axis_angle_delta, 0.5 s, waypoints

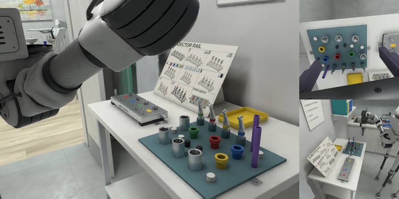R 544 -57 324, 0 0 -100, 0 100 0, 110. Base. Camera 156 -544 370, 57 76 -32, 79 -61 -5

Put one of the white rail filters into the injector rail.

position: 7.2 3.4 -10.6; rotation: -0.09 0.83 0.55 0.1; gripper: 7.0
base: 0.0 0.0 0.0
